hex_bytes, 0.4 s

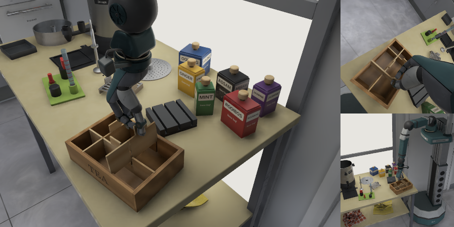R -66 370 419, 38 87 -33, -67 50 54, 0, tips 16 41 124, 19 52 107, 6 44 68. Camera 473, 0 62 79, 100 1 0

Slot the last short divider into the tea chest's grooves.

7FF801800800800800FFF87D7EA807800800800800800800
